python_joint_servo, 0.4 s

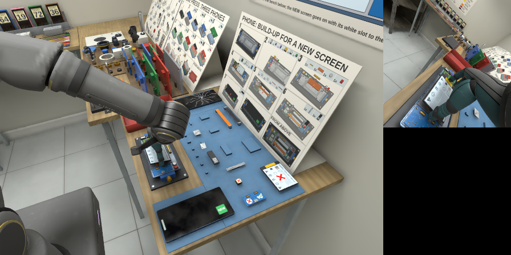R joints 104 -37 114 121 82 72 -123, 359 222 37, -7 2 -100, -1 100 3, 53, tips 13 -5 105, 12 83 105, 5 38 53. Torso joints 476. Base. Camera 302 -228 508, 26 70 -66, 92 -38 -5
arm.servo_j([1.808, -0.648, 1.995, 2.107, 1.438, 1.257, -2.150])
arm.gripper.move(0.053)
arm.move_thumb(0.013, -0.005, 0.105)
arm.move_index(0.012, 0.083, 0.105)
arm.move_middle(0.005, 0.038, 0.053)
torso.move(0.476)
base.move(0.000, 0.000, 0.000)

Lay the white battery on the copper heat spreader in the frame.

arm.servo_j([1.814, -0.651, 1.998, 2.109, 1.441, 1.258, -2.158])
arm.gripper.move(0.038)
arm.move_thumb(0.013, 0.006, 0.106)
arm.move_index(0.013, 0.072, 0.107)
arm.move_middle(0.005, 0.037, 0.053)
